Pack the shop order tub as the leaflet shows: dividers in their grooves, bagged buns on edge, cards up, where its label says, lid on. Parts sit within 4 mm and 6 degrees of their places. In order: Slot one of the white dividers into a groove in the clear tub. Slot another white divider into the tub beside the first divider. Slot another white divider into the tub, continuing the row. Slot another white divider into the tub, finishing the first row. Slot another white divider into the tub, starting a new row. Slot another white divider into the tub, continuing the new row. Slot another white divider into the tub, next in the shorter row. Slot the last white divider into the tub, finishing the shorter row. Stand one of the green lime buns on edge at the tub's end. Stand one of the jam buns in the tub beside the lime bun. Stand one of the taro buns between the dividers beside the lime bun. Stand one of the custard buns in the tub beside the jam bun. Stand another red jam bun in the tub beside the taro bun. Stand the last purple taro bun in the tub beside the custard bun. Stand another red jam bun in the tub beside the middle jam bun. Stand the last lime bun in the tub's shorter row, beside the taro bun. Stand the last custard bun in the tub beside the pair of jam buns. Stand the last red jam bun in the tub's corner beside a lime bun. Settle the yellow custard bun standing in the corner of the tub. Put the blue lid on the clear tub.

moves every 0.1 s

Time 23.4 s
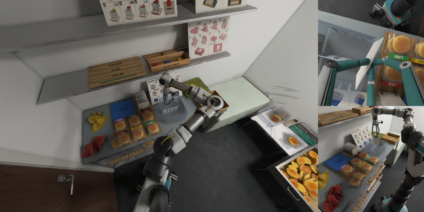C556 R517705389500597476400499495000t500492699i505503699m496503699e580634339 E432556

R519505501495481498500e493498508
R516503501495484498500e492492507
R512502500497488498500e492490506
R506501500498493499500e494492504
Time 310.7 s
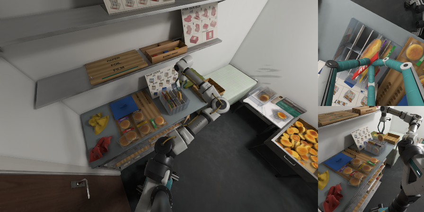C556 R548686418499600500410500457002t500491699i503505698m493505698e584630333 E432556

R497504502500492500500m502498499
R496505503500490500500t500503499
R496506503500490500500
R496506503500490500500i500497500m502498500
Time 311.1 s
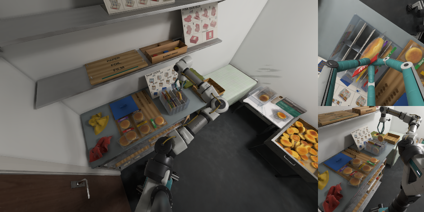C556 R547688419499600500415500448003t500491699i504505698m493505698e583631334 E432556

R496509503500492500500
R497516501500495500500
R498526500m502498499
R499537499
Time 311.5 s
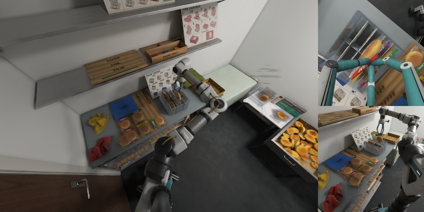C556 R546693420499600500419499442003t500491699i504505699m493505699e583633335 E432556

R500546499
R500551498
R501552497
R502551495
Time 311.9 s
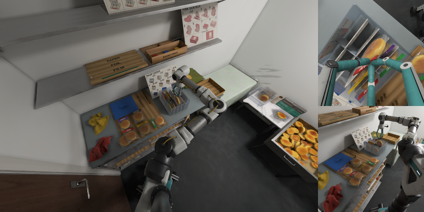C556 R546710420499600500419499442003t500491699i504505699m493505699e585636334 E432556

R504547496
R504540497e500513504
R503530498
R501519498
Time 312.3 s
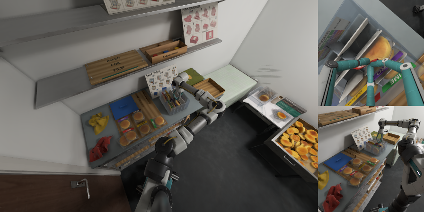C556 R548725419499600500419499442004t500490700i500505697m491503699e585639334 E432556

R499512497
R497506498
R497504498
R496502498
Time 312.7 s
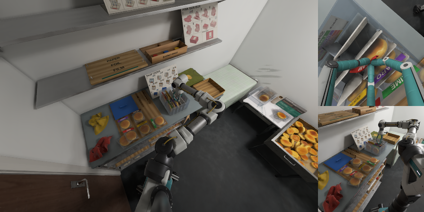C556 R548728419499600500419499442002t500491699i504505699m493504699e585640334 E432556

R497501498
hold
hold
hold
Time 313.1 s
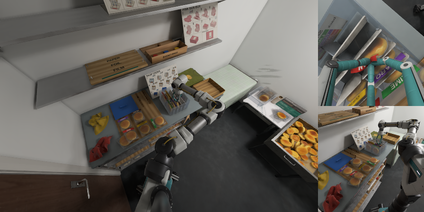C556 R547729419499600500419499442002t500492699i505505699m494504698e585640335 E432556

hold
hold
hold
hold
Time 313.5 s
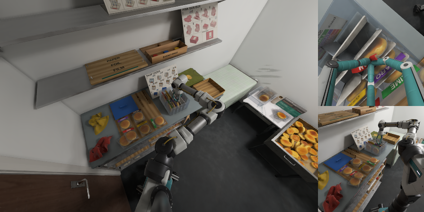C556 R547729419499600500419499442002t500492699i505505699m494503698e585640335 E432556

hold
hold
hold
hold
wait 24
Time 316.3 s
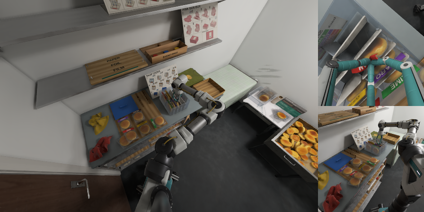C556 R547729419499600500419499442001t500493699i505504699m494503698e585640335 E432556

hold
hold
hold
Rt500501500
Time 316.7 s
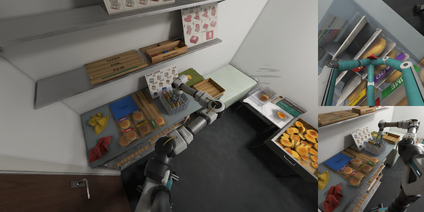C556 R547729419499600500419499442000t500493698i505504699m494503698e585640335 E432556

Ri499499499
R499496499
R499489499m500501500
R500481499i500499500
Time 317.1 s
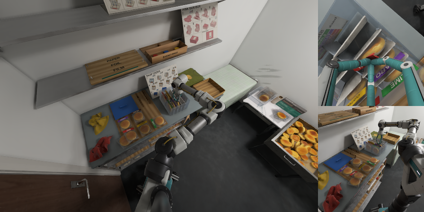C556 R547727419499600500419499442001t500494699i505504699m494504699e585640334 E432556

R500476498
R500471498i499499500m501499500
R499466498
R499460499t500498501i502500501m499500501
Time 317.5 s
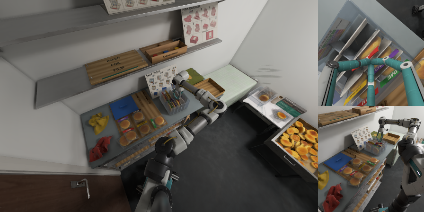C556 R547717419499600500419500442001t500493699i505504699m493504699e585638333 E432556

R499456499
R499453499e495495506
R499452499t500499500e495496506
R499452499
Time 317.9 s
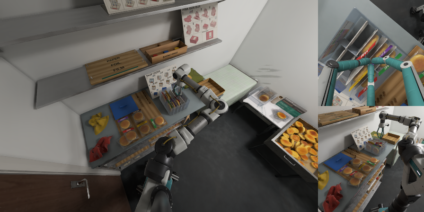C556 R547702419499600500419500442004t500491699i507504700m493504700e585635333 E432556

R499453499
R498457499
R498463499
R499472499
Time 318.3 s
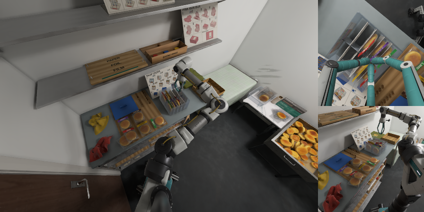C556 R547688419499600500419500442004t500491699i507504700m493504700e584632334 E432556

R499483498
hold
hold
hold
R498508502497501498500t500498500i502502500m498501500e490494510
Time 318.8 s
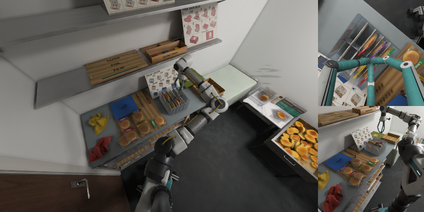C556 R547685419499600500419499442004t500491699i507504700m493504700e583631334 E432556

R498518506495503497500t500492500i507504500m493504500e484490516
R497532511491506495500t500491500i508505500m492505500e476494527
R496540513489508493500
R496546515488509492500
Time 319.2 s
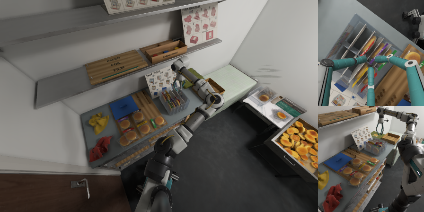C556 R547694421504599491416498446022t500482699i515509700m485509700e577629341 E432556

R496549515488509491500
R496549515488509490500
R496549514488508490500
R497545510490507492500
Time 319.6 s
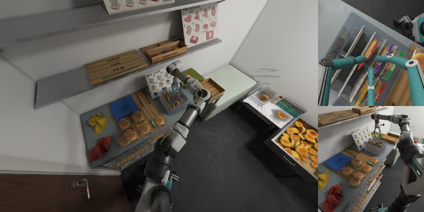C556 R546711426512596475410500456023t500482699i516509700m484509700e565635354 E432556

R499540504493505494500
R502531498
R503524494499501498500
R503519492
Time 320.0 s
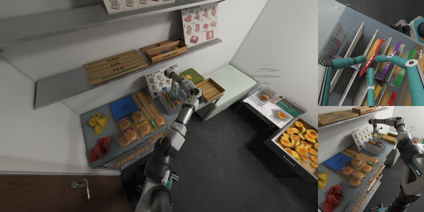C556 R547724426516593467408502460023t500482699i516509700m484509700e559639359 E432556

R503517492
R502511494
hold
hold
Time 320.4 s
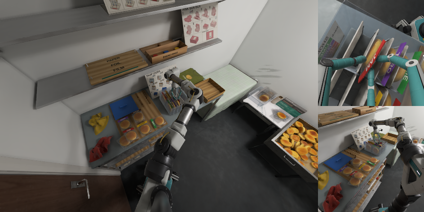C556 R547728424516593468408502460023t500482699i516509700m484509700e559639359 E432556

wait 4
R501498498
hold
hold
hold
Rt500505500i495497500m504497500
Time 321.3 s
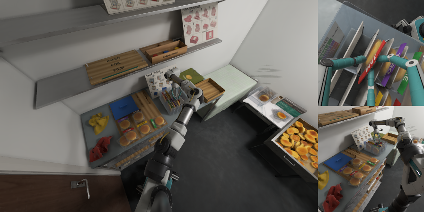C556 R548728424516593468408502460023t500482699i516509700m484509700e560639359 E432556

hold
Rt500505500i495497500m504497500
Rt500505500i496497500m505498500
Rt500502500i497498499m503499499
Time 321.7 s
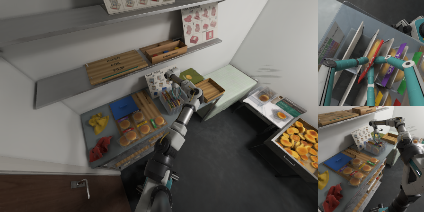C556 R548728424516593468408502460011t500488699i510506700m489506700e560639359 E432556

Rt500504499i493496498m506497498
Rt500501499i498499499m501499499
Rt500504499i495497498m505497499
hold
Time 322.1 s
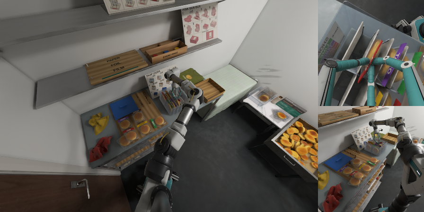C556 R548728424516593468408502460004t500491699i506504699m493504698e560639359 E432556

hold
Rt500504499i496497499
hold
R500497497502500501500
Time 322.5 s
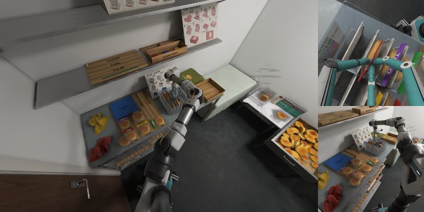C556 R548728424516593468408502460002t500491699i505504699m495504699e560639359 E432556

R501494495504500502500m503497499
R502491492507500503500
R503488489509500505500m502498499
R503486487512499506500t500503499i498497499m501499499
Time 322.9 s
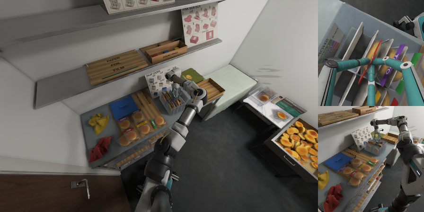C556 R548727423514596474408502460001t500491699i505504699m495504699e565635354 E432556

R504485486513498508500i499498499m500499499
R504485486514497508500t500502500m500499500
R504487485514497508500t500503499i498498499
R503489487513497507500t500504499i496497499m503498499
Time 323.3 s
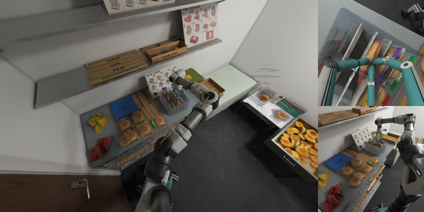C556 R549722420506599490410501457002t500491699i505504699m494504699e576628341 E432556

R502491490510497506500i497497499m502498499
R500494493506498504500t500503499i498497499
Rt500502500m501499500
Ri499498499m500499500
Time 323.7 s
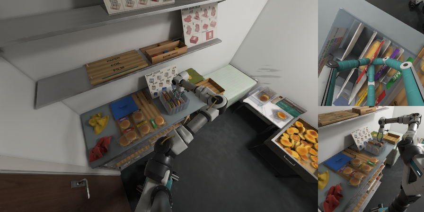C556 R549720418501600499411501455002t500491699i505504699m494504699e582626334 E432556

hold
R500498499
hold
Ri499498500
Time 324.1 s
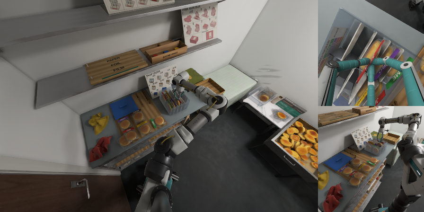C556 R549720418501600499411500455003t500491700i506505699m494504699e582626334 E432556

hold
R499498500
hold
hold
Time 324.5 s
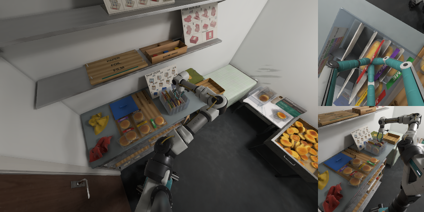C556 R549720419501600499411500455003t500491700i506504700m494504699e582626334 E432556

hold
hold
hold
hold
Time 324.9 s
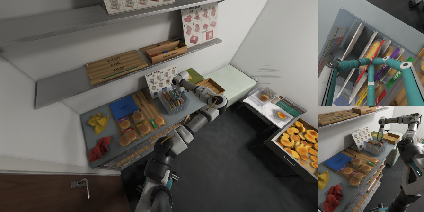C556 R549720419501600499411500455003t500491700i506504700m494504699e582626334 E432556

R499504498501499500500
R499509498
R500514497
R501515498500499500500
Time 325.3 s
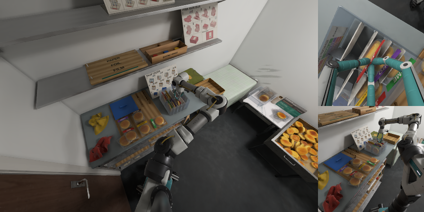C556 R549723418501600500411501454003t500491700i506504700m494504699e582627334 E432556

R500514498
R500510498500499500500
R499508498
R499506498
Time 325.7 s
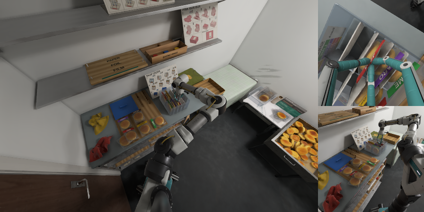C556 R549728418500600500412500453003t500491700i506504700m494504699e582628334 E432556

R498505498
R497504497
R496502497
R496501497
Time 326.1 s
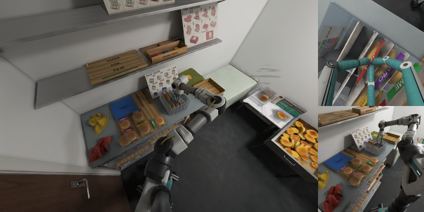C556 R549730418500600500412500453003t500491700i506504700m494504699e582628335 E432556

hold
hold
hold
hold
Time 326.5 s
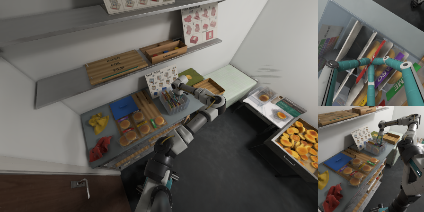C556 R548730417501600500412500453003t500491700i506504700m494504699e582628335 E432556

hold
hold
Rt500500499i500499499m499500500
Rt500497499i504501499m496502500
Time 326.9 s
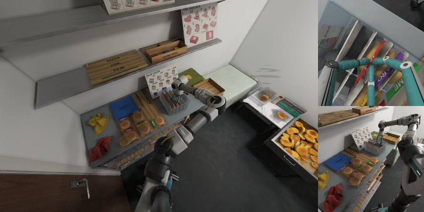C556 R548730417501600500412500453003t500491699i506504699m493504699e582628335 E432556

Rt500493500i507503500m493504501
Rt500493500i507504500m493504500
hold
Ri502501500m498501500
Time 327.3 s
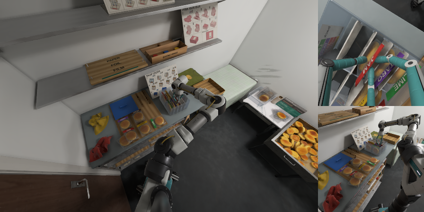C556 R548730417500600500412500453019t500484699i513508699m486508699e582628335 E432556

hold
hold
R499497499
R499495499
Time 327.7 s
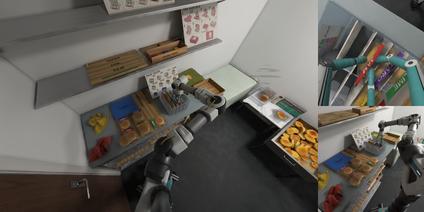C556 R548730417500600500412500453020t500484699i514508699m486508700e582628335 E432556

R499491499
R500487499
R500483499
R500480499
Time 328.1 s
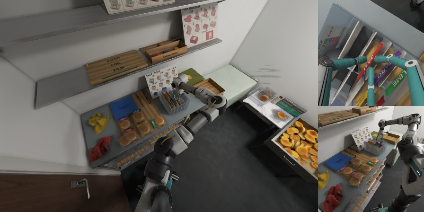C556 R548726418500600500412500453020t500484699i514508699m486508700e582627334 E432556

R499483499
hold
hold
hold
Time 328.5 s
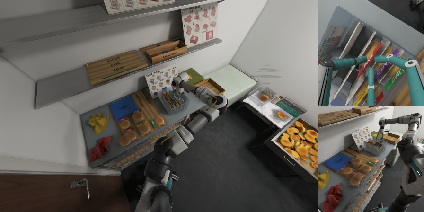C556 R548722418500600500412500453020t500484699i514508699m486508700e582626333 E432556

R497505502500502500500
R495512504500504500500
R495519504500504500500
R497521503e495512512
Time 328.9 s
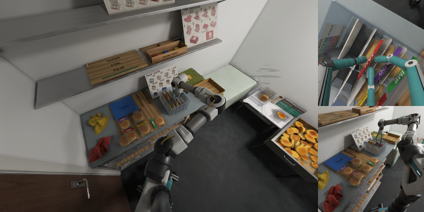C556 R547727419500600500410500456020t500484699i514508699m486508700e581628335 E432556

R499515500e497511508
R499507499
hold
hold
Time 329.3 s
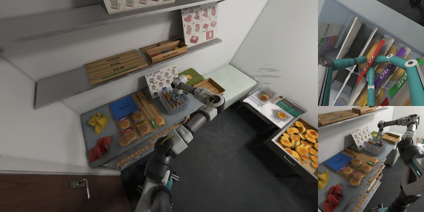C556 R547730419500600500410500457020t500484699i514508699m486508700e581629336 E432556

hold
Rt500502500i498499500m502498500
Rt500504500i496498500m504497500
Rm504497500
Rt500504500i496498500m505498500
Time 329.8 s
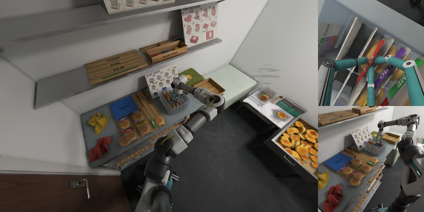C556 R547730419500600500410500457011t500487699i510506699m490506700e581629336 E432556

Rt500504500i497498500
Rt500502500i497498499m504498499
Rt500502500i496498499m504498499
Rt500501500i499499500m501499500
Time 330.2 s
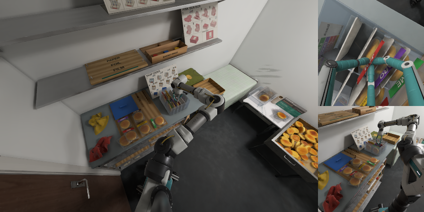C556 R547730419500600500410500457005t500490699i507505699m494504699e581629336 E432556

Rt500502499i497498499m502498499
Rt500503499m502498499
hold
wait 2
R499496499
